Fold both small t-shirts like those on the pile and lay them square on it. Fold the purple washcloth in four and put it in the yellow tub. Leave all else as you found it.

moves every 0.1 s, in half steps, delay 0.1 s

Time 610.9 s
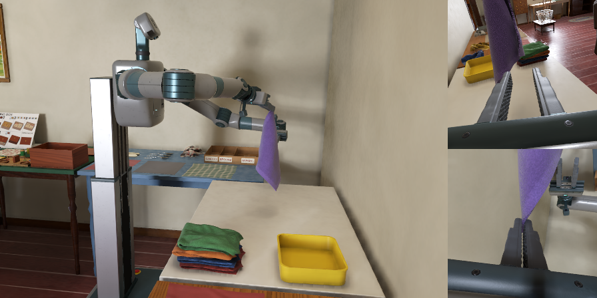C513 R555553664561537570425500566004e465522547 L557606710467521408406500533036e498582797

hold
hold
hold
hold
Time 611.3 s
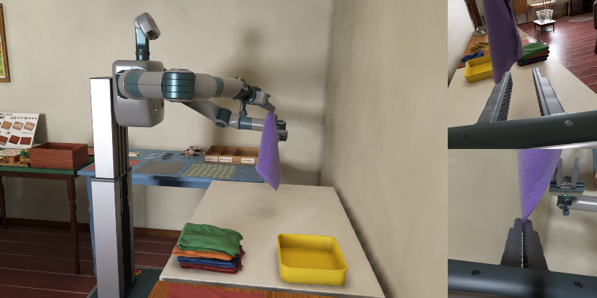C513 R555553664561537570425500566004e465522547 L557606710467521408406500533036e498582797

hold
hold
L488496476511498496500
L480494450521498493500
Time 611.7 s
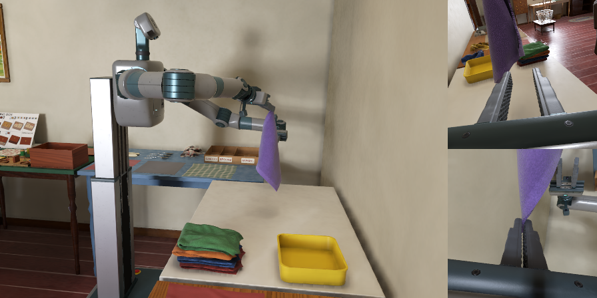C513 R555553664561537570425500566004e465522547 L557606710468521408406500533036e498582797

L471492431530498489500e506478513
L473494431532496489500e513472508
L481494452
L490498476511498496500
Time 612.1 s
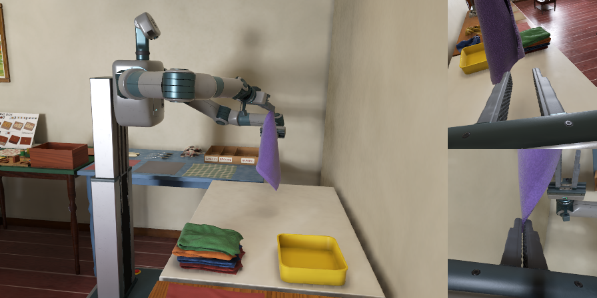C513 R555553664561537570425500566004e465522547 L553605699471538412405500532036e498579799

hold
hold
hold
hold
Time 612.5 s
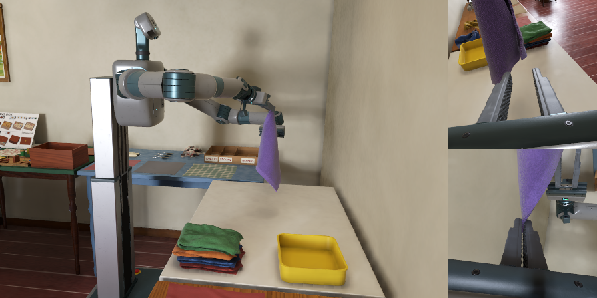C513 R555554664561537570425500566004e465522547 L553605697472541413405501531036e498578800

hold
L496498499
hold
hold
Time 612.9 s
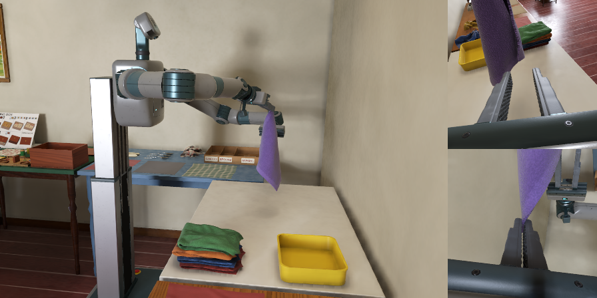C513 R555553664561537570425500566004e465522547 L553605697472541413405501531036e498578800

hold
hold
hold
hold
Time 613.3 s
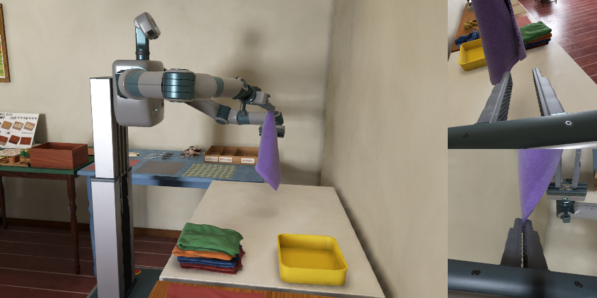C513 R555553664561537570425500566004e465522547 L553605697472541413405501531036e498578800

hold
hold
hold
hold
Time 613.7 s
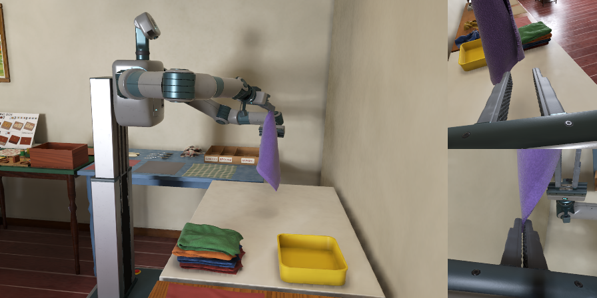C513 R555553664561537570425500566004e465522547 L553605697472541413405501531036e498578800

hold
hold
hold
hold
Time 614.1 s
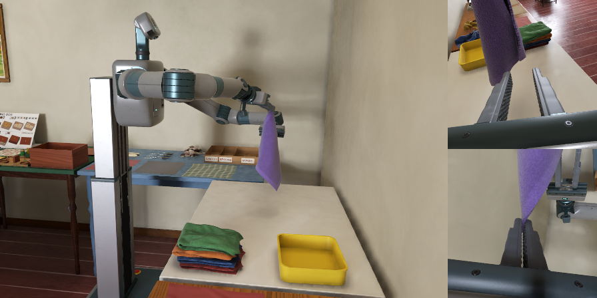C513 R555553664561537570425500566004e465522547 L553605697472541413405501531036e498578800

hold
hold
hold
hold
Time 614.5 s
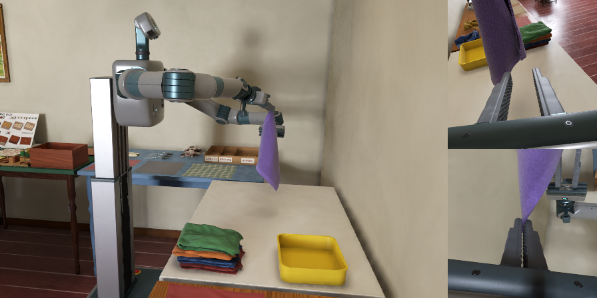C513 R555553664561537570425500566004e465522547 L553605697472541413405501531036e498578800

hold
hold
hold
hold
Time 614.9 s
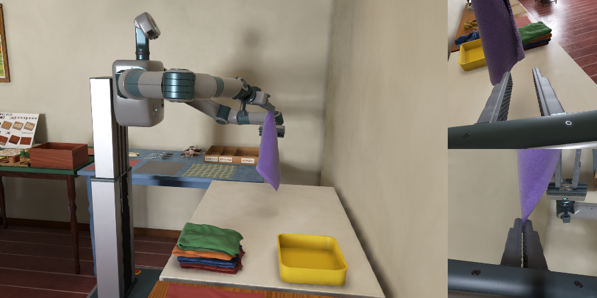C513 R555553664561537570425500566004e465522547 L553605697472541413405501531036e498578800

hold
hold
hold
hold
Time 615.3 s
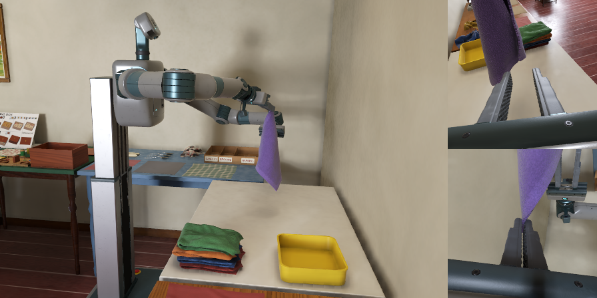C513 R555553664561537570425500566004e465522547 L553605697472541413405501531036e498578800

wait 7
L491500482498502502500
L485504465495504503500
L477506444491506505500
L474508433489506504500
L472510425487506504500
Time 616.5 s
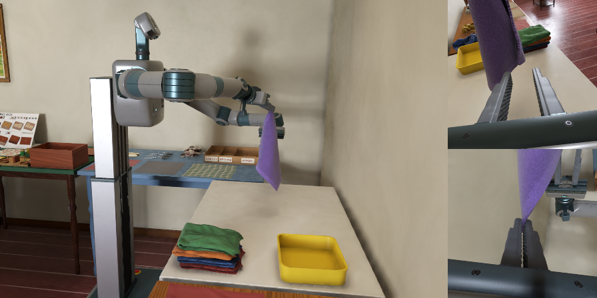C513 R555553664561537570425500566004e465522547 L551606693469538413406500533036e499580796

L471510427487506504500e505528446
L472508433487506504500e506522448
L476506446489504502500
L485504465
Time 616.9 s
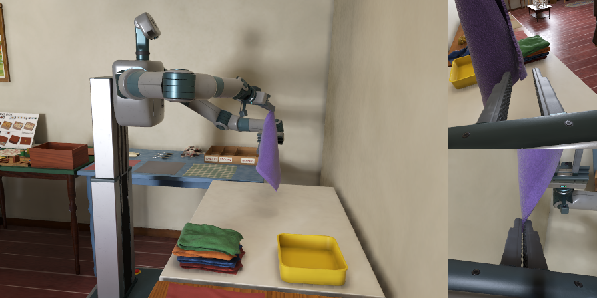C513 R555553664561537570425500566004e465522547 L547608680465531411407500537036e499585788

hold
L496498497
hold
hold
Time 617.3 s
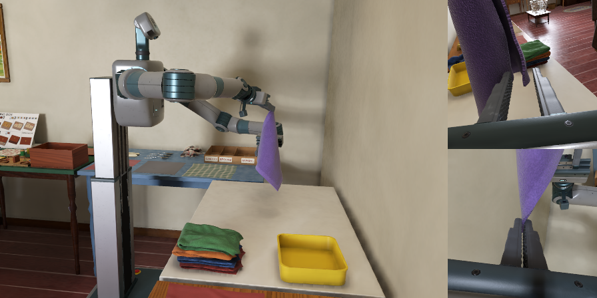C513 R555553664561537570425500566004e465522547 L545608675464528411407500538036e499587785

hold
hold
hold
hold
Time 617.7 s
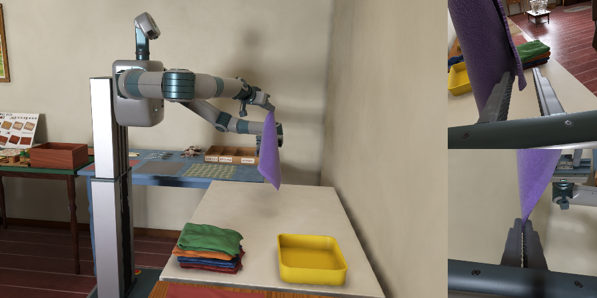C513 R555553664561537570425500566004e465522547 L545608675464528411407500537036e499587785

hold
hold
hold
hold
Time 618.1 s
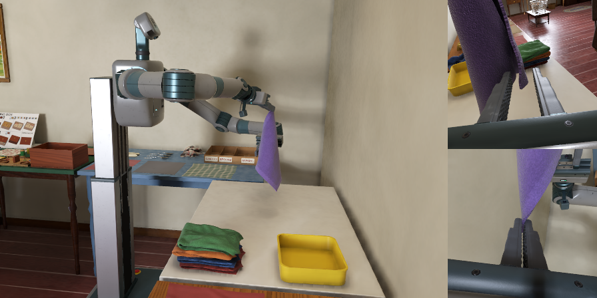C513 R555553664561537570425500566004e465522547 L545608675464528411407500538036e499587785

hold
hold
hold
hold
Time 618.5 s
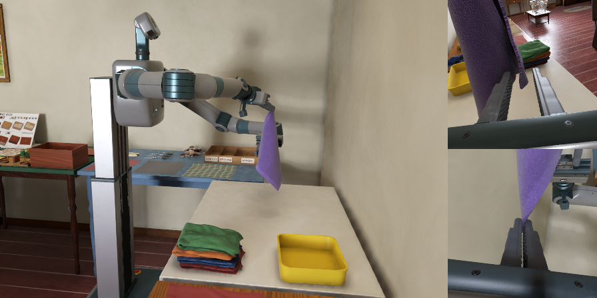C513 R555553664561537570425500566004e465522547 L545608675464528411407500537036e499587785

hold
hold
hold
hold
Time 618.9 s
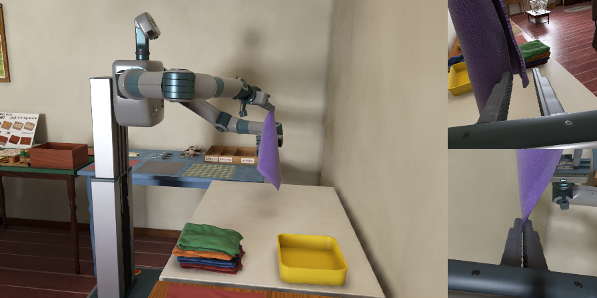C513 R555553664561537570425500566004e465522547 L545608675464528411407500537036e499587785

hold
hold
hold
hold
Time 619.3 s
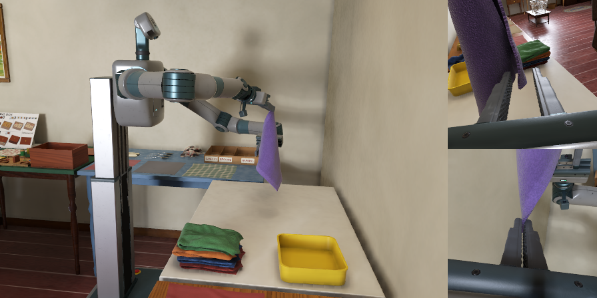C513 R555553664561537570425500566004e465522547 L545608675464528411407500537036e499587785

hold
hold
hold
hold
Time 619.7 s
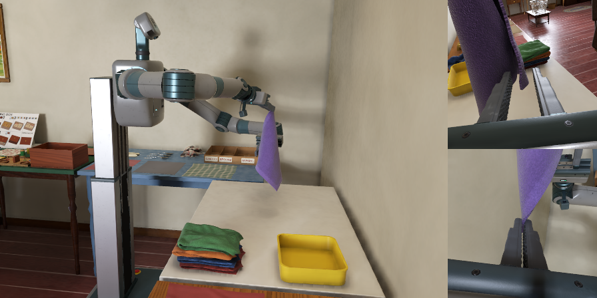C513 R555553664561537570425500566004e465522547 L545608675464528411407500537036e499587785

hold
hold
hold
hold
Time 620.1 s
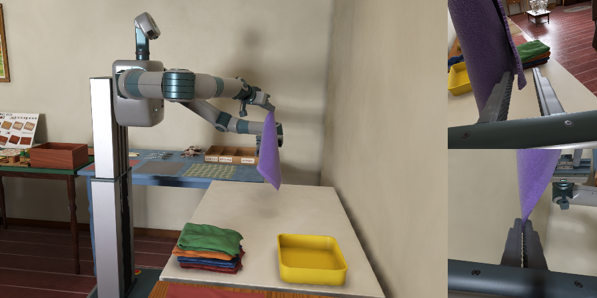C513 R555553664561537570425500566004e465522547 L545608675464528411407500538036e499587785

hold
hold
hold
hold
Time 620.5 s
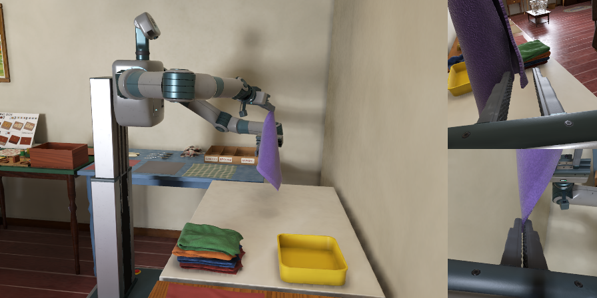C513 R555553664561537570425500566004e465522547 L545608675464528411407500538036e499587785

hold
hold
hold
hold
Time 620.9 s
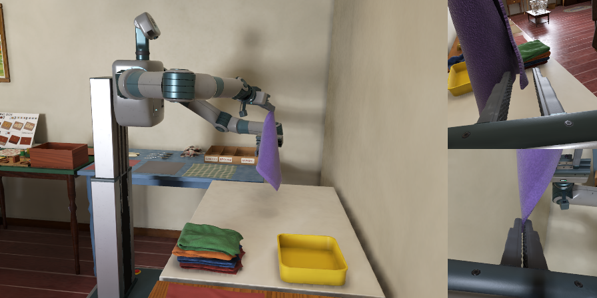C513 R555553664561537570425500566004e465522547 L545608675464528411407500538036e499587785

hold
hold
hold
hold
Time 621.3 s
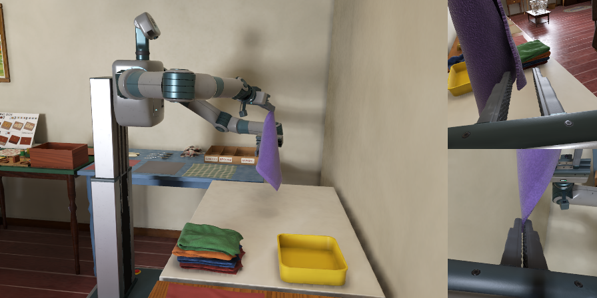C513 R555553664561537570425500566004e465522547 L545608675464528411407500537036e499587785

hold
hold
hold
hold
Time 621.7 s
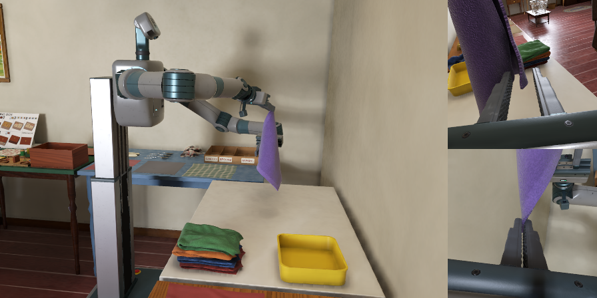C513 R555553664561537570425500566004e465522547 L545608675464528411407500538036e499587785

L498498502500500502489
hold
L500500500500500500481
L502500498
L502500498500500500493
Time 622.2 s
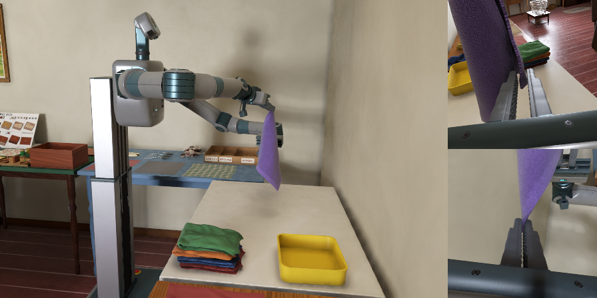C513 R555553664561537570425500566004e465522547 L545608675464528411407500538017e499587784

L500500498
L500500498500500500495
L500500498
hold
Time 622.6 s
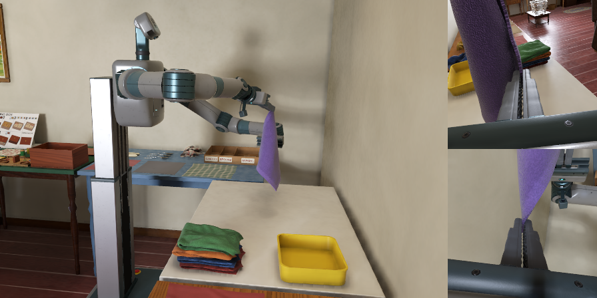C513 R555553664561537570425500566004e465522547 L546609674464528411407500538004e500587783

L500498500
hold
hold
L498498502
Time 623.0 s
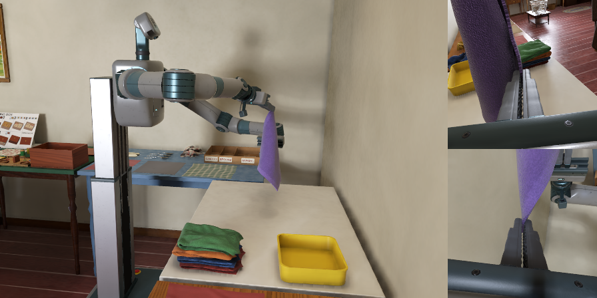C513 R555553664561537570425500566004e465522547 L546609674464528411407500538004e500587783

hold
hold
hold
hold
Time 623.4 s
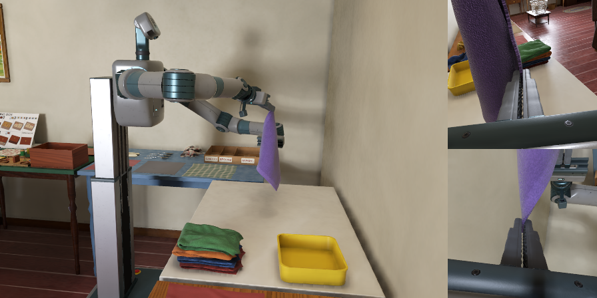C513 R555553664561537570425500566004e465522547 L546609674464528411407500538004e500587783

hold
hold
hold
hold
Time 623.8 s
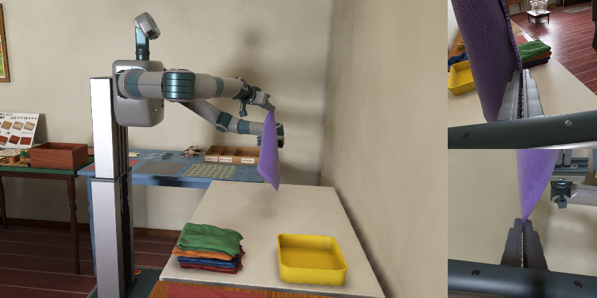C513 R555553664561537570425500566004e465522547 L546609674464528411407500538004e500587783

hold
hold
hold
hold
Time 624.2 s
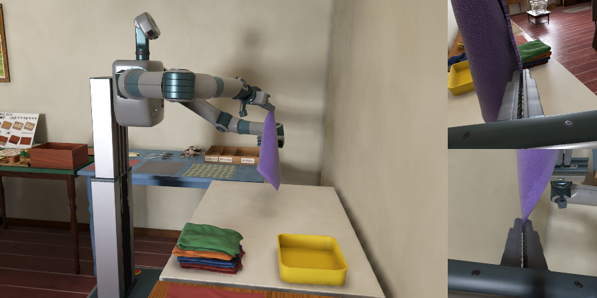C513 R555553664561537570425500566004e465522547 L546609674464528411407500538004e500587783

hold
R494504501495508505500 L494500509502500498500
R490508498490518511500 L494500515506498499500
R484512497486526514500 L490502523509498497500
R484512497485528516500 L490500525511498498500
R485514496485530516500 L490500527511498496500
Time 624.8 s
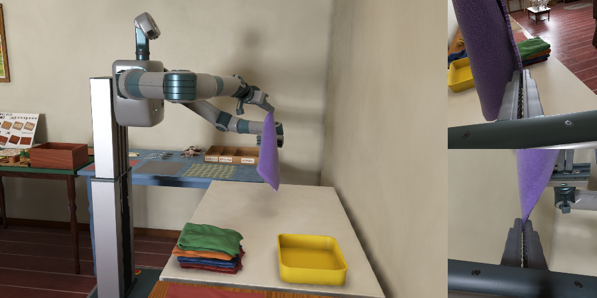C513 R554555663565543563430500572004e467523548 L546609676465531412407499537004e499586785

R485516494485532518500 L490500527513496496500
R483518493487534518500 L490500525513496496500
R483516493487536520500 L488498526515496496500
R481516493489536520500 L488498526514496498500
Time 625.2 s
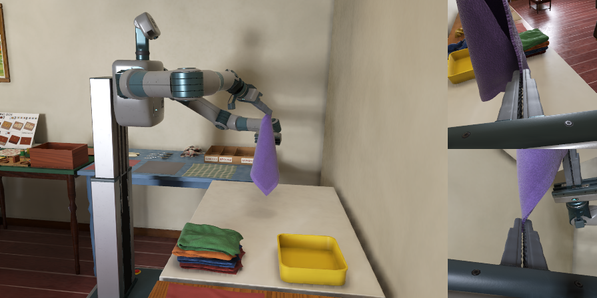C513 R552558662570555546445500583004e472521553 L544610680467538413406499535004e498584791

R481518493489536520500 L488496526515496496500
R481520493491538521500e550470555 L488496524515496496500
R481520491493540521500 L488496524515496496500e503474529
R479518491493542521500 L488496524515496496500
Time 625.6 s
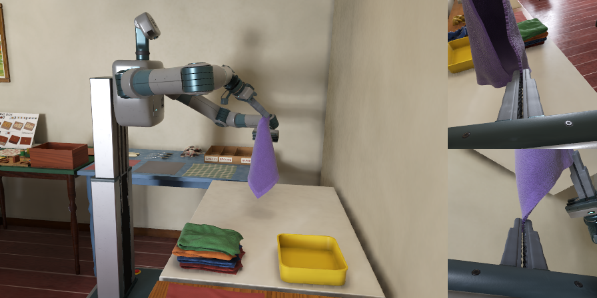C513 R549561661570566527464500593004e480517560 L543610685470546416405498532004e498581797

R479520491495542521500 L488494526515496496500
R479520491495542519500 L488492524517496497500
R479522491497542520500 L486494524517496497500
R478522488499542518500 L486492522517496497500
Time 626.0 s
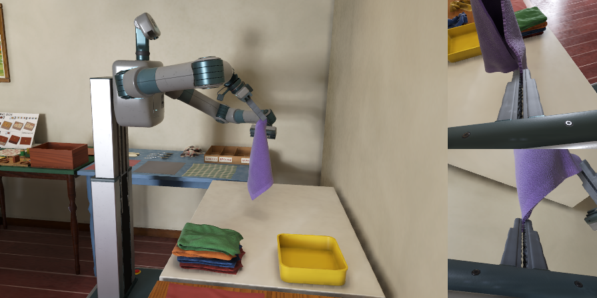C513 R546565659566575508489500599004e488512570 L541609689473554420405497530004e498577803

R478522488501544518500 L487492520517496497500
R478522488501544516500 L487490520517496497500
R477524490501544516500 L487490520519496495500
R477524490504544515500 L487490520519496495500
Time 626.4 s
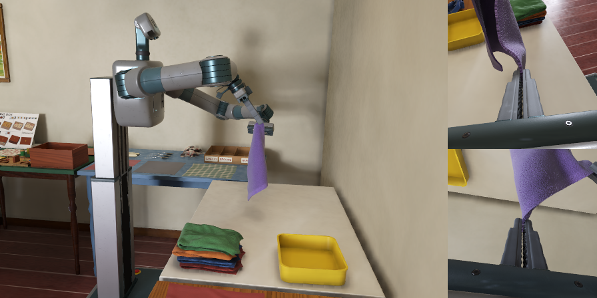C513 R542569657557582492514500599004e494511579 L539608693477562425404496527004e498572806

R477524490504544515500 L487490518519496495500
R478522488504544513500e519506533 L487488516517494497500
R478522488504544511500e514492527 L487488516517494497500
R478522488505544509500e510478526 L487488516517494497500
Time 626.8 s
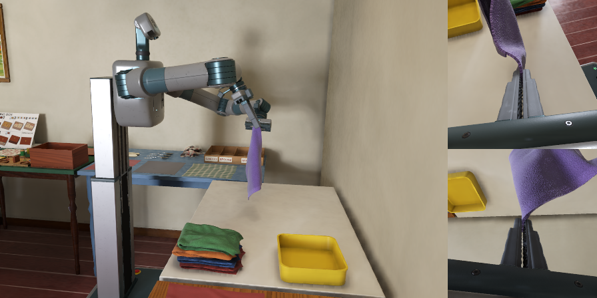C513 R539574656546587480540500592004e498513585 L537607696481571432403496524004e499567809

R478522488505544509500e507470521 L488486514517496495500
R478522488505544507500e506470523 L486486514519496495500
R480520489505544507500e507484519 L488486512519496497500
R480522489505544505500e508502515 L488486512519496497500
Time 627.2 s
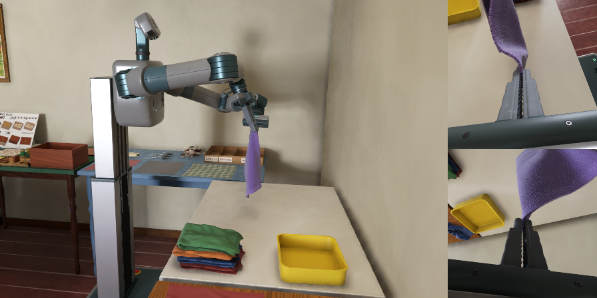C513 R536578654535589472562500578004e499508590 L535605699485578439402497521004e500562811

R480522489505542505500e506496515 L488484510517496497500
R478522488506542503500e502488511 L486484510517496497500
R480520489506542503500e502490511 L488482510515496494500
R478520488504540503500 L487482508515496496500
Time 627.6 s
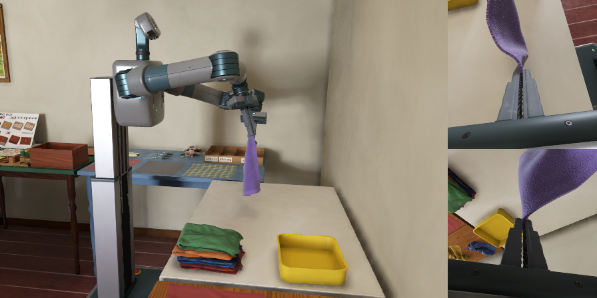C513 R533582652524591467580500559004e500506592 L534602701488584447402497518004e502557811

R479520491504540503500 L489482506515496496500
R479520491504538501500 L489484504517496497500
R482520489502538500500 L489484504517496497500
R482520489502536500500 L487482504515496496500
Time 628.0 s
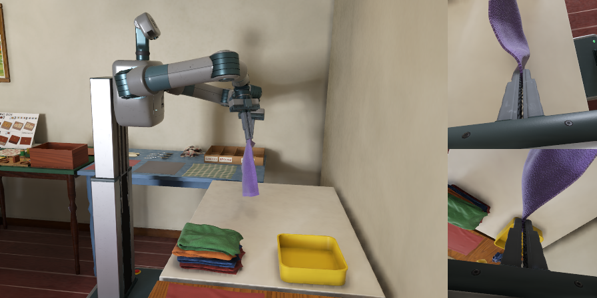C513 R529586651515592464592500538004e501508593 L532600703491589455401498515004e504553810

R482518489502536500500 L488480502515496496500
R481518491502534500500 L489482502515496496500
R483516491500534500500 L490482500515496496500
R485516492500532500500 L492484501512496498500
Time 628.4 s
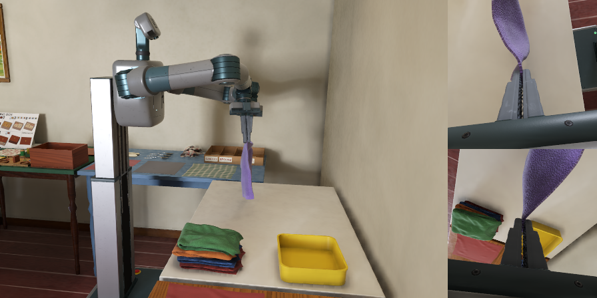C513 R527589649507593463598500517004e501511593 L530597703494593463401499512004e506549807

R485514494500530500500 L490484500511496498500
R483514493500528500500 L490484498511496498500
R485512494500526500500 L490484498511498498500
R489508494500518498500 L492488499509498497500
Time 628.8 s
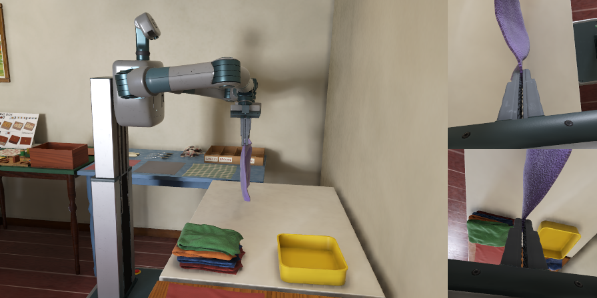C513 R524592648499593462600500499004e502513593 L529595703496595469400499510004e509546804

hold
hold
hold
hold
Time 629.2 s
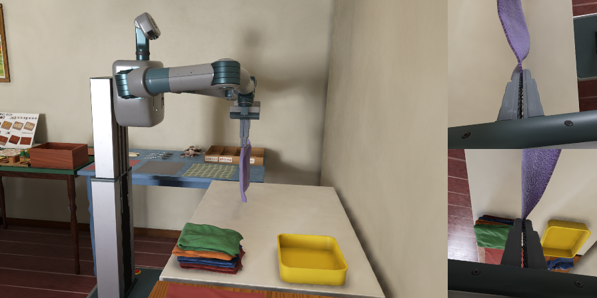C513 R523593647497593463600499491004e502514592 L529593703498596473400500509004e510544802

hold
hold
R498498498 L498498498
hold
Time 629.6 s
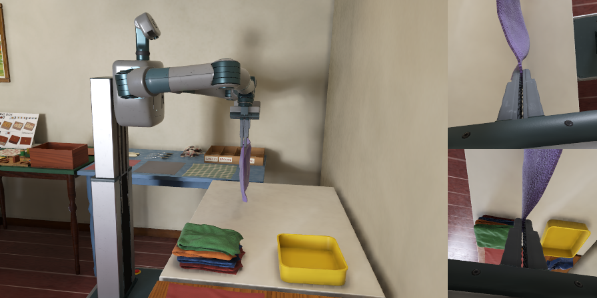C513 R523593647497593463600499491004e502514592 L529593703498596473400500509004e510544802

R498498498
hold
hold
hold
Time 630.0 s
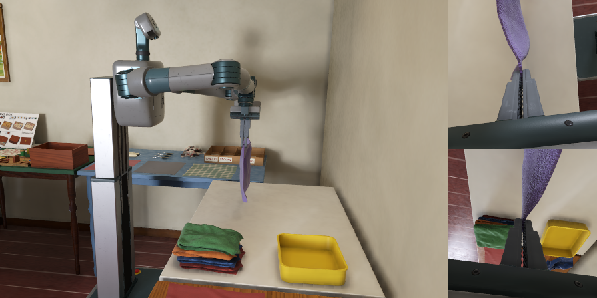C513 R523593647497593463600499491004e502514592 L529593703498596473400500509004e510544802

hold
hold
hold
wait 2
R498508498500500502500 L500512502500500502500
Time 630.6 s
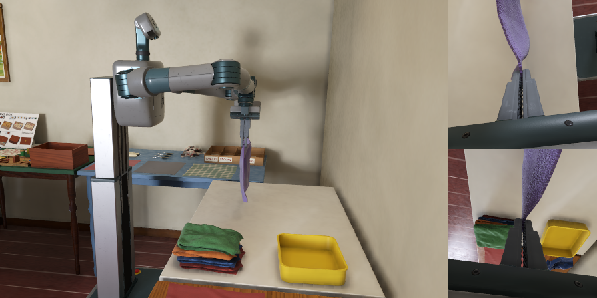C513 R523593647497593463600499491004e502514592 L529593703498596473400500509004e510544802

R501520496499500504500 L500524502501500504500
R503532494499500506500 L503538505e499514496
R505538495497500506500 L504542503503500505500
R505540493497500506500 L507544505503500505500
